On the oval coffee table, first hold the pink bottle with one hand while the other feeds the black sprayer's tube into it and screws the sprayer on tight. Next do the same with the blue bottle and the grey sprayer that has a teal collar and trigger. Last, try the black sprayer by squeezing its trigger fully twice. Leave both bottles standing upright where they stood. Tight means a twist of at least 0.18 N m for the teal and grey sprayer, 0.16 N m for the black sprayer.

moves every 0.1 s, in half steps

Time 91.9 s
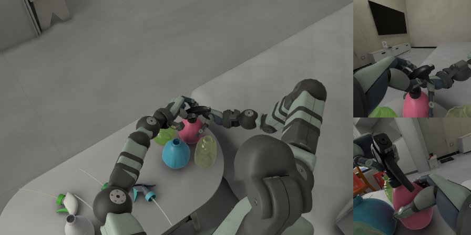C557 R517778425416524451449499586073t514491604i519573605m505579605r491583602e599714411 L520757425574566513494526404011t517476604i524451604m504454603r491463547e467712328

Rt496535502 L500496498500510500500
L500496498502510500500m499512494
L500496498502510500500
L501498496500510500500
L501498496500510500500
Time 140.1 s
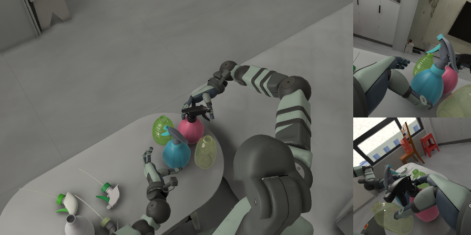C557 R522763423493521402402517511080t512493604i520585605m506588605r491534555e590715414 L497775390553537576582499443081t513520598i518402599m504401600r490401597e442742294

Ri500493501
Rt500505500i500495500m500495500
R500498498t500505500i500495500m500495500
Rt500505500i500496500m500495500
Rt500505500i500495500m500495500
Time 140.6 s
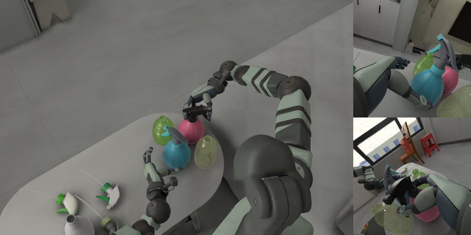C557 R522763423493521402402517511064t513502604i520577605m506581605r491534555e589715414 L497775390553537576582499443081t513520598i518402599m504401600r490401597e442742294

Rt500501500i500495500m500495500
Rt500513500i499495500m500494500
Rt502532496i499487500m499487499r500500498
Rt504547488i498479499m499479497
Ri498479498m499478496r500500497
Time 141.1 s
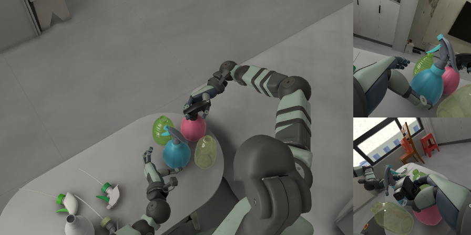C557 R522763423493521402402517511020t514532601i519562605m505568605r491534553e589715414 L497775390553537576582499443081t513520598i518402599m504401600r490401597e442742294

Rt503534485i498474493m500469491
Rt500516493i499482494m500474491r500500498
Rt499518491i499483494m499474489r500500498
Rr500500498
R498498498t498519490i498487495m498478489r500500498
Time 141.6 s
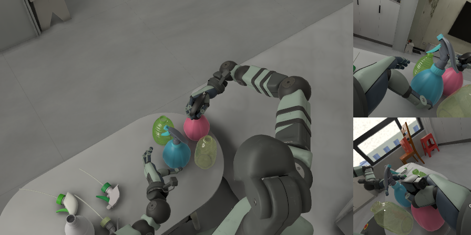C557 R522763423493521402402517511006t517537600i519551603m505560605r491535550e589715414 L497775390553537576582499443081t513520598i518402599m504401600r490401597e442742294

Rt497519490r500501498
R498498498
R496498499
Rt496519489r500500498
R496498499
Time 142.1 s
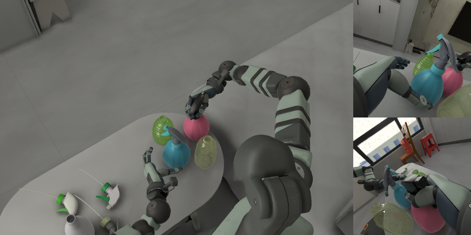C557 R521763423493520402402517511005t517537600i518550603m504558604r492536548e589715414 L497775390553537576582499443081t513520598i518402599m504401600r490401597e442742294

R494498499
hold
R496498497t493514493i500492497m500482491
Rt491507497i501495499m501485493r499500498
hold
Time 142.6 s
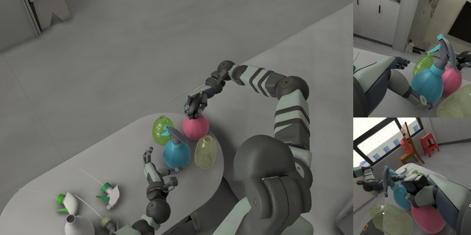C557 R520763423493520402402517511006t516535601i519551604m505558604r492537548e588715414 L497775390553537576582499443081t513520598i518402599m504401600r490401597e442742294

Rt491508496i500495498
hold
hold
R502498498t493508497i500497499m499489495r500499499
R504498499t497504499i500499500m499495498r500500499
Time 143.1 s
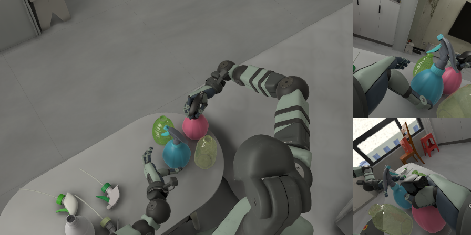C557 R520763424493521402402517511006t516535601i519550603m506557604r491537548e588715414 L497775390553537576582499443081t513520598i518402599m504401600r490401597e442742294

R507498497t500500499i500501500m500501500r500501500
R508498497t500499500r500501500
R508498497r500499500
R507498497t499499500i500499499m500499499r500499500
Rt499498500i500500499m500499499
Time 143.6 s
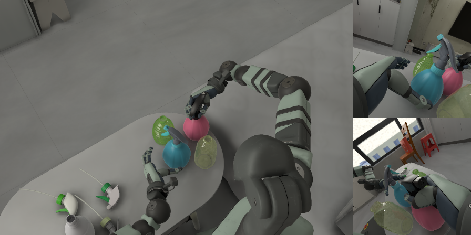C557 R522763423493521402402517511013t517533601i519554604m506562605r491537548e589715414 L497775390553537576582499443081t513520598i518402599m504401600r490401597e442742294

Rt498490502i500505500m500503499r500499501
Rt497481503i500512501m499507499r500499502
Rt496474502i500517501m499512499r500498504
Rt497476501i500521500m499515499r501496506
Rt499485500i501514500m499513500r500498507
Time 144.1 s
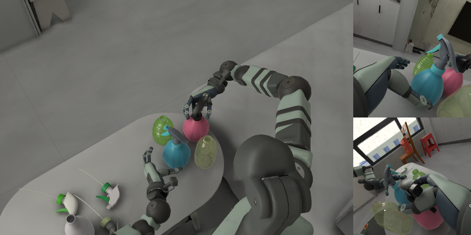C557 R522763423493521402402517511059t512504604i519576605m505577604r492533553e589715414 L497775390553537576582499443081t513520598i518402599m504401600r490401597e442742294

Rt500491500i501509500m500509500r500500504
Rm500504501r500501501
Rt500497500
Rt500504500i500497500m500497500
Rt500507500i500494500m500495500
Ri500494500m500495500
Rt500506500i500494500m500495500
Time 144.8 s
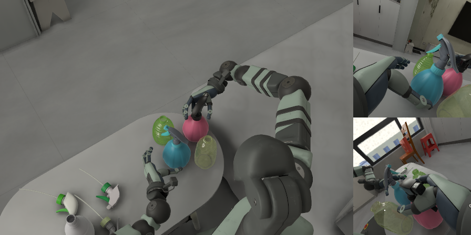C557 R522763423493521402402517511061t513504604i520576605m505579605r492534556e589715414 L497775390553537576582499443081t513520598i518402599m504401600r490401597e442742294

Rt500506500i500494500m500495500
Rt500506500i500494500m500495500
Rt500505500i500494500m500495500
Rt500505500i500494500m500495500
Ri500495500m500495500
